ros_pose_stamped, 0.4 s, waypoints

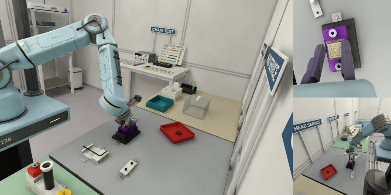R 442 327 78, 0 62 -78, 100 0 -1, 30. Camera 824 -240 498, -44 81 -39, 85 51 10
pose: {position: {x: 0.4421, y: 0.3273, z: 0.0775}, orientation: {x: -0.669, y: -0.667, z: -0.231, w: 0.234}}
gripper: {position: 0.0297}

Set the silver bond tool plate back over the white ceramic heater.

pose: {position: {x: 0.4424, y: 0.3217, z: 0.0896}, orientation: {x: -0.670, y: -0.666, z: -0.230, w: 0.234}}
